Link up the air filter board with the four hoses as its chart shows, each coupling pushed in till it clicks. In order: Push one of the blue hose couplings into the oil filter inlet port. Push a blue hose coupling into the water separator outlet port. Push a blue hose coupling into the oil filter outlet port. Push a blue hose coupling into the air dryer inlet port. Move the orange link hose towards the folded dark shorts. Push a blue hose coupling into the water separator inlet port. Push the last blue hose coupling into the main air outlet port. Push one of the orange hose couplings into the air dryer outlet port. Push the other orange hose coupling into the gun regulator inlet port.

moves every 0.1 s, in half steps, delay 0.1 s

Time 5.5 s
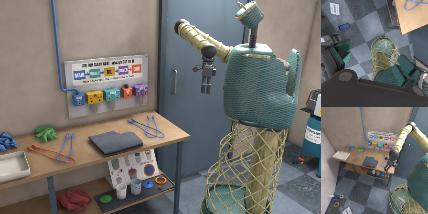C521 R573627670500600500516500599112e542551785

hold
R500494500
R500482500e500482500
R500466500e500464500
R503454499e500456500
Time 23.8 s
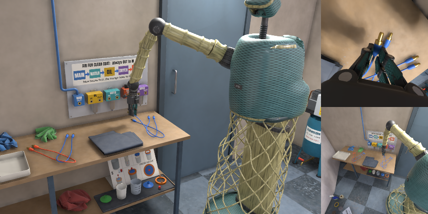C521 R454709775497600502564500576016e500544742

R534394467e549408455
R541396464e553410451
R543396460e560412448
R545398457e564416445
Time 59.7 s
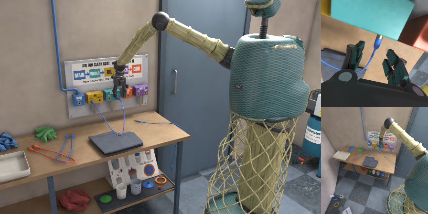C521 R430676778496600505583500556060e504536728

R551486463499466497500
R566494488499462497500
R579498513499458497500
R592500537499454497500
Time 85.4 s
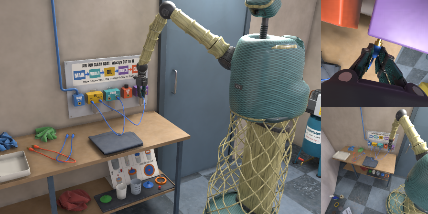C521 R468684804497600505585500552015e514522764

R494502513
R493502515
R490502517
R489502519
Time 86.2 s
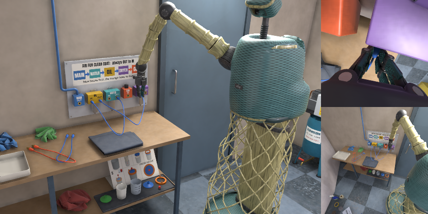C521 R467684807498600504585500552015e514524766

R480502532
R498504503500500500500
R498502503502500504500
hold
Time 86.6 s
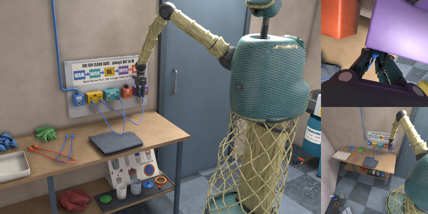C521 R467684807499600502586499552015e514524767

hold
R499502506
R497502505
R498502503
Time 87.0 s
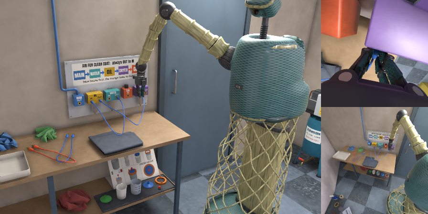C521 R467684807498600503585500552015e514523767

R500502500503500502500
R502502497
R502500497
hold
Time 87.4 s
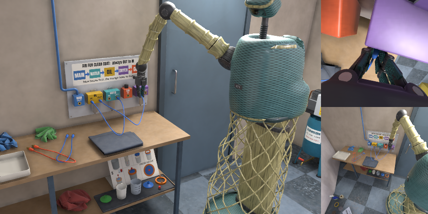C521 R467684807497600504585500552015e514523766

hold
R502500497502502501534
hold
R502498497500500500500
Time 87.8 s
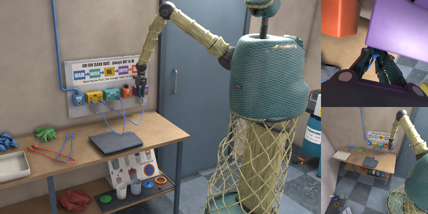C521 R467684807497600504586500552016e514523766

hold
R502498501
hold
R501496498
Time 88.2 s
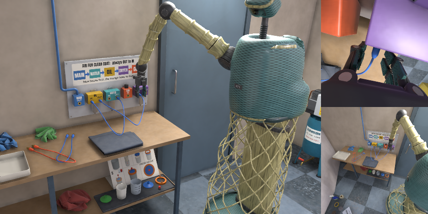C521 R467684807497600504586500552050e514523765

R502488497
R507476492
R512464484
R519458469
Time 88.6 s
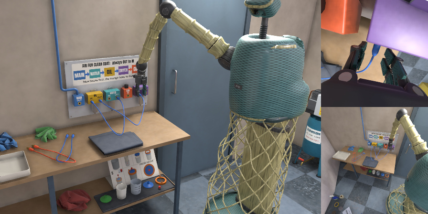C521 R468681806497600504586500552049e515521765

R526462453
R534472441
R538482434
R535490442
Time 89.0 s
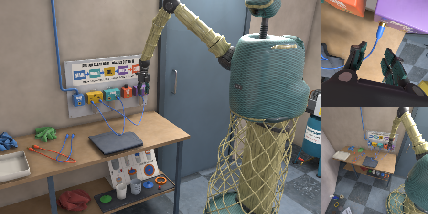C521 R474674795497600504586500552049e520513758

R526494457
R513496475
R505498489
hold
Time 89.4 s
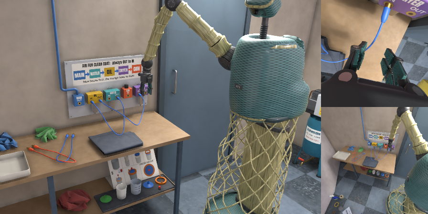C521 R479673788497600505586500552049e523509752

hold
R502500501
B506500501
B519500501
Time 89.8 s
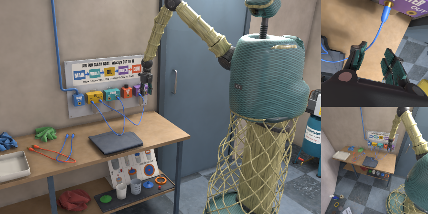C521 R479673787497600504586500552049e523508752

B532500500
B543500500
B551500500
B556500500
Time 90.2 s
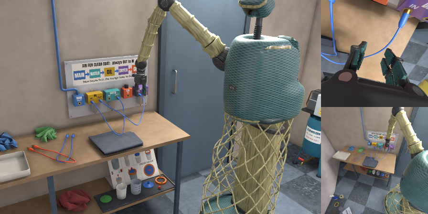C521 R465673779497600504586500552049e512508745

B557500500
B554500500
B546500500
B536500500
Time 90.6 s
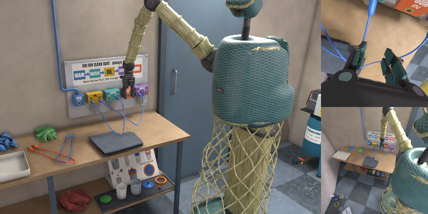C521 R445673766497600504586500552049e491509732

B523500500
hold
hold
hold
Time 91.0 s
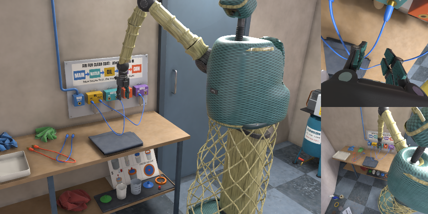C521 R438673762498600505586500552049e482509726

hold
hold
R494502487500498500500
R488502474498496499500
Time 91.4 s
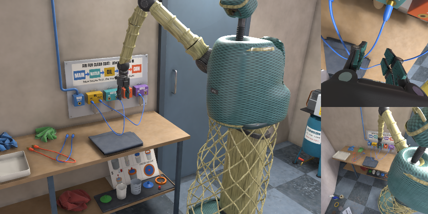C521 R438673762497600504586500552049e483509727

R479504450498490499500
R466510428498486499500
R455514409497484498500
R447516398495482497500
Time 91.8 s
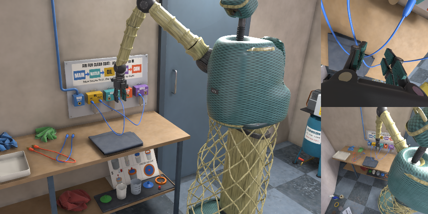C521 R433675750498600503581500559049e481510721

R448516393495480497500
R449514392495480497500
R449514392495480497500
R449514392495480497500
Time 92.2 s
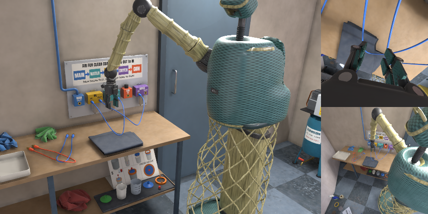C521 R421678726501600500572500570049e476516707

R448516393495480497500
R445516394495480497500
R447516395495480497500
R448514393497480498500
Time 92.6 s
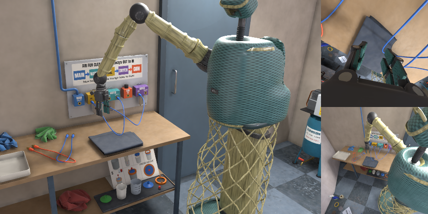C521 R410682703504600497560500580049e473524694

R448516393498480496500
R449516392496480495500
R448516393496480495500
R447516395495480497500
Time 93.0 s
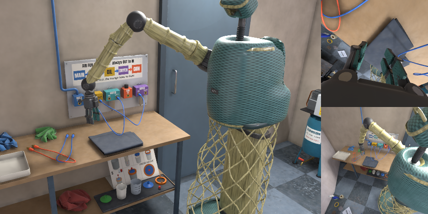C521 R399685679509600496547499588049e470534682

R448516393497480498500
R448516393498480496500
R448518393498480496500
R449524399498480496500
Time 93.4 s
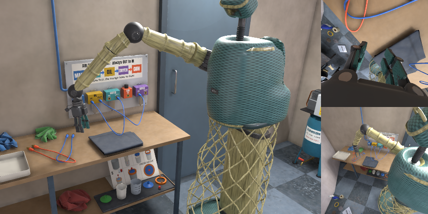C521 R388689656513599496533499594049e467548671

R452536405498480496500
R455550412498482496500
R461556425498484496500
R469556439497486498500
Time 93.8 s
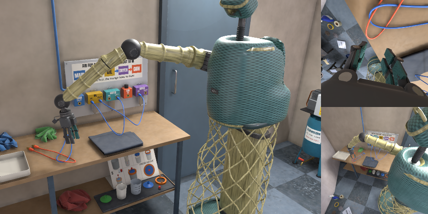C521 R378698635518598498518499598049e463570663

R480542460497490501500
R488526477497494501500
R495510490
hold
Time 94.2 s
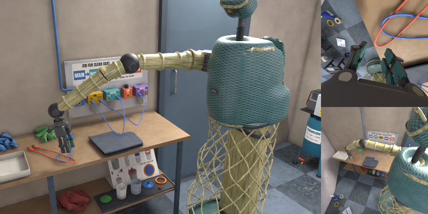C521 R374705627519598498512500599049e462589661

R500500500500500500500
hold
hold
hold
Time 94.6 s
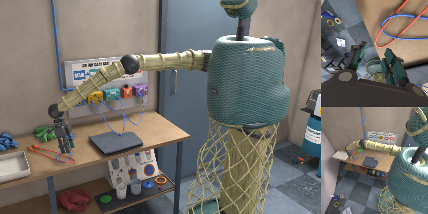C521 R374706627520598498512500599049e462590661

R502498501
R502504501500500500477
R503512499
R504528498
R504546498499498502500
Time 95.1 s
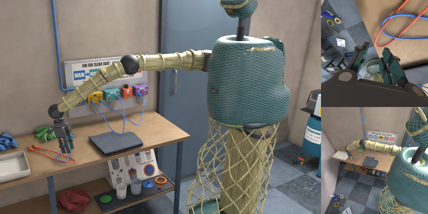C521 R374707627520598498512500599026e462591662

R505558499
R505560499
R504554498
R503548499
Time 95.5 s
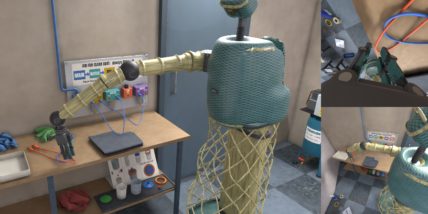C521 R375719626519598498511500599026e462601662

R503540499
R502534501
R500526500
R500518500
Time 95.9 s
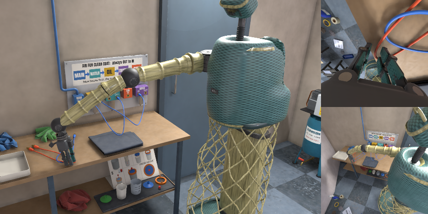C521 R376727626519598498511500599026e462611663

R501510498
hold
hold
R502506501500500500473
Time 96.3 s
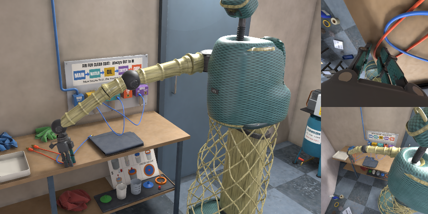C521 R375730626518598497511501599026e463614663

R502504501
hold
R500500500
R500496500
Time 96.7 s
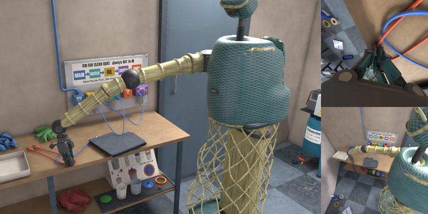C521 R376730626518598497511501599005e462613663

R499488502
R497476505
R495464509
R493452515
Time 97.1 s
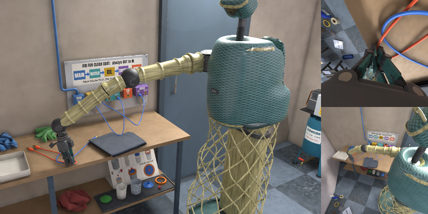C521 R375727627519598497511501599005e462610663

R489440522e495440501
R488432528e494438506
R487430532
R485428536
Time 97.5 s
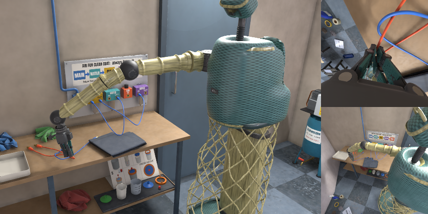C521 R373718630518598497511501599004e461597664

R484430537
R483430536
R483430536
R482432541
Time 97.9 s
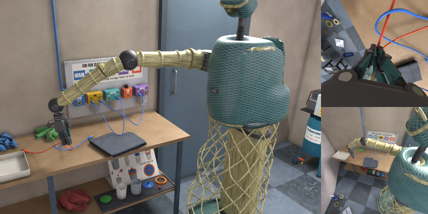C521 R369700639518598497511501599004e459584668

R481432542
R481434542
R483436543
R483434543
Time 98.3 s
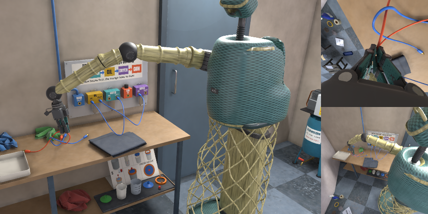C521 R365686648518598497511501599004e458574673

R482434541
R483432539
R484430535
R489426526
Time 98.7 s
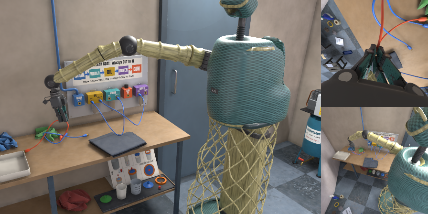C521 R361672657518598497511501599004e458566679

R493424519e508464507
R494422513
R496420507
R499420506
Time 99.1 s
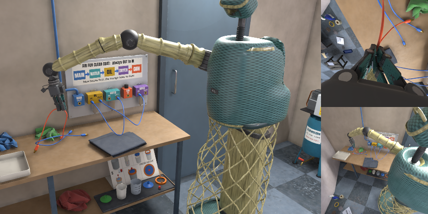C521 R359656662518598497511501599004e460558682

R498418508
R498418508
R499418506
R499418506
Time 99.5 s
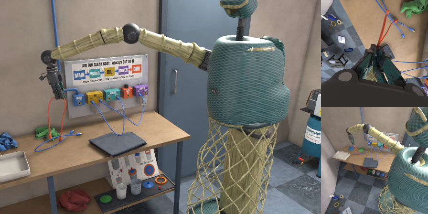C521 R358638664518598497511501599004e462550684

R497418505
R499420506
R499420506
R499422506
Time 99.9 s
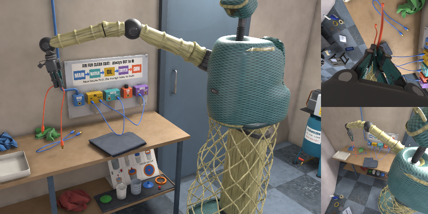C521 R357620666518598497511501599004e464544686

R497424505
R498434503
R501448503
R501466503
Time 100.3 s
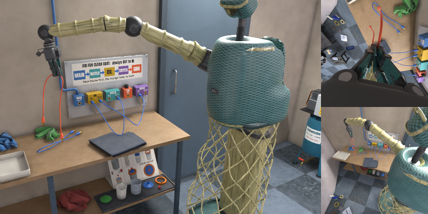C521 R357605667518598497511501599004e464541688

R500478500
R501488498
R501496498
hold
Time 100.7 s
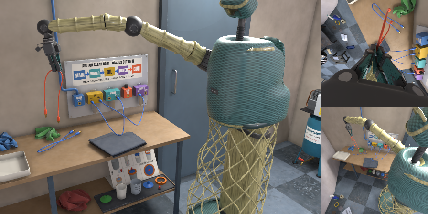C521 R356599668518598497511501599004e464541689

hold
hold
hold
hold
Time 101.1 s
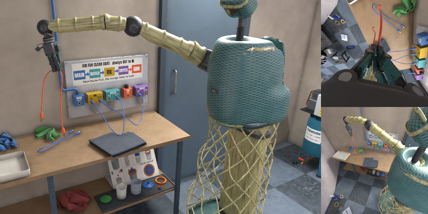C521 R356599668519598497510501599004e464541689

hold
hold
hold
hold
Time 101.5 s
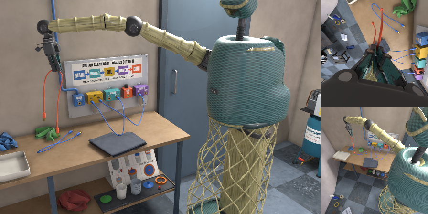C521 R356599668519598497510501599004e464541689

hold
hold
hold
hold
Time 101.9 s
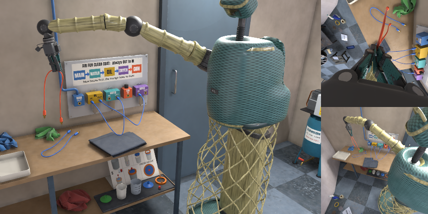C521 R356599668518598497510501599004e464541689

hold
hold
hold
hold
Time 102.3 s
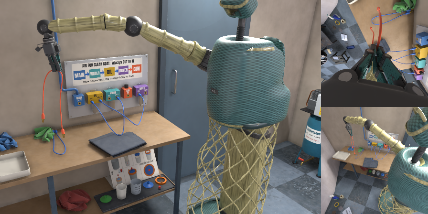C521 R356599668519598497510501599004e464541689

hold
hold
hold
hold
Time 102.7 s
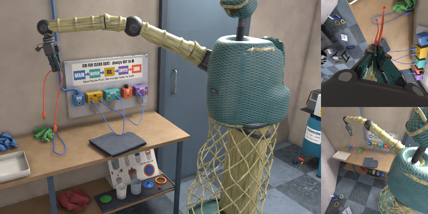C521 R356599668518598497510501599004e464541689

hold
hold
hold
hold
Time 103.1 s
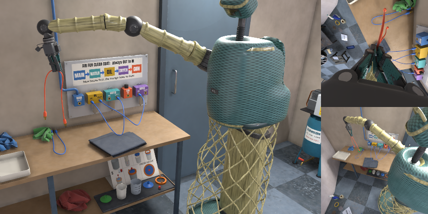C521 R356599668518598497510501599004e464541689

hold
hold
hold
hold
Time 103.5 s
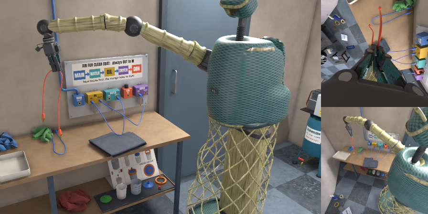C521 R356599668519598497510501599004e464541689

hold
hold
hold
hold
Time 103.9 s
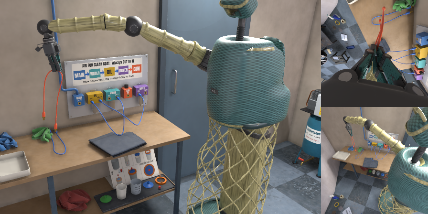C521 R356599668518598497510501599004e464541689

hold
hold
hold
hold
